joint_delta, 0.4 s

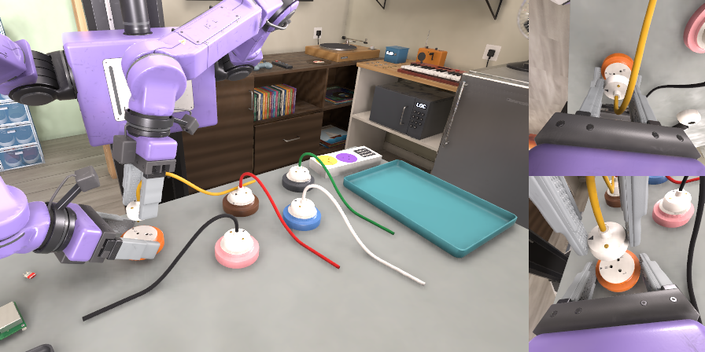R joints 132 23 13 92 48 -76 75, 510 -152 21, -23 78 -58, 96 28 0, 74. L joints 127 1 61 81 -26 -67 7, 505 -138 83, 6 -24 -97, 96 28 -1, 44. Torso joints 569. Camera 1005 -191 405, -76 43 -49, 48 88 3

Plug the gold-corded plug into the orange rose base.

R500500500500500500500490 L470482499484467524505490
